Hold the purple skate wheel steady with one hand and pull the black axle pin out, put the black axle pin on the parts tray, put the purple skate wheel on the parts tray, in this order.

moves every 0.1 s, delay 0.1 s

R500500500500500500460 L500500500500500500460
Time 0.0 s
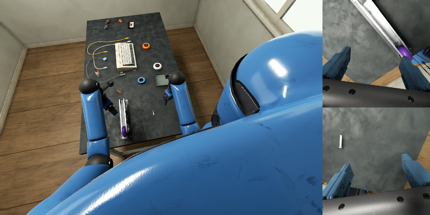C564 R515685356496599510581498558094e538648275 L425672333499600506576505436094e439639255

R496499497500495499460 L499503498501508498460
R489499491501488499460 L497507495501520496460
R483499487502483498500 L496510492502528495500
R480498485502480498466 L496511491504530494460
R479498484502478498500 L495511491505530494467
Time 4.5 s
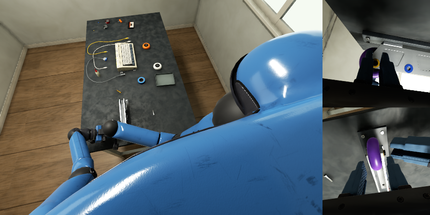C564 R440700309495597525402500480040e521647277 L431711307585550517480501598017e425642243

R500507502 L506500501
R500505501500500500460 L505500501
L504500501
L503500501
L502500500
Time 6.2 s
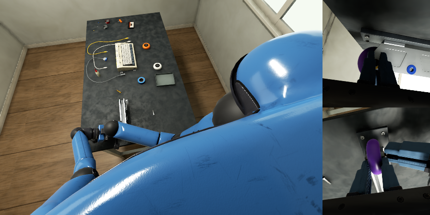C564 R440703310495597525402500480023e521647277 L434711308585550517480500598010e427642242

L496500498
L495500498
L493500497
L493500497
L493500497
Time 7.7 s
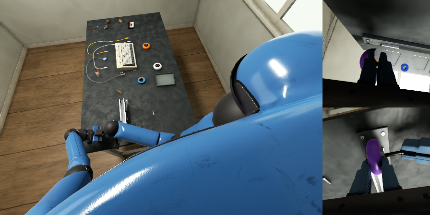C564 R440703310495597525402500480023e521647277 L426711306585550517480500598010e421640245

L492500498
hold
hold
L500499500
L499499500
R499495500 L498496501499498501500
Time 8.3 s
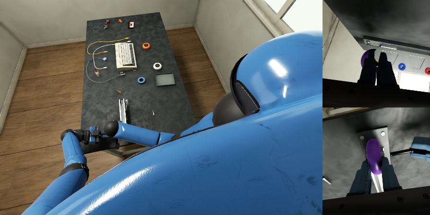C564 R440703310495597525402500480023e521647277 L422711305585550517480501598010e418638246

R500491500 L497492502499495503500
R500485499 L497486504498491504500
R500480499 L496480505497488505500
R500474499 L494473507496486506500
R499469501 L491469509496484506500
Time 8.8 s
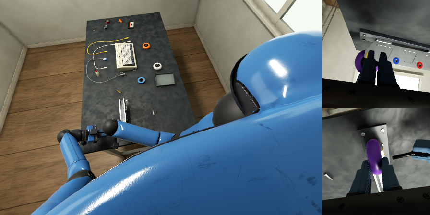C564 R440697310495597525402500480023e521647277 L420705307579556525468502595010e425643238

R496466506 L488466516497483505500
R493465513 L484464523497483505500
R487466522 L479466531497483505500
R482470531 L475469537498483505500
R478476536 L474475539499483504500
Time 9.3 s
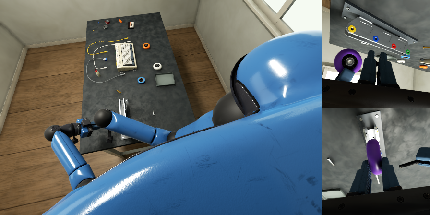C564 R437679316495597525402500480023e514645280 L412687317561566543440503580010e431645233

R477482536 L476482538499484504500
R481488531 L481488531500487503500
R487493523 L486493522500490503500
R494496511 L493497511500494502500
hold
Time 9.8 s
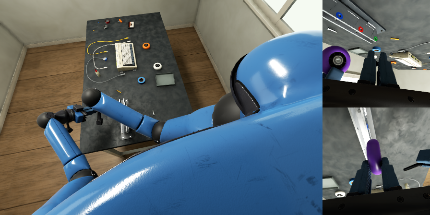C564 R427671332495597525402500480023e500638288 L401678335543571556421500561010e426643240

R500499499 L501499499
hold
hold
hold
B500497496
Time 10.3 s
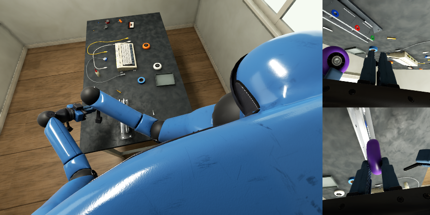C564 R426670334495597525402500480023e499638289 L400678336542571557420499560010e426642241

B499490484
B497480468
B495471453
B494463442
B494459435
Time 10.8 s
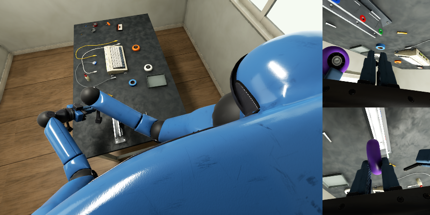C564 R427671334496597526402501480023e501638290 L401678336543570557420500560010e428643242

R504499501500500501500 B493459434
B493462438
B494467447
B496475458
B498485474
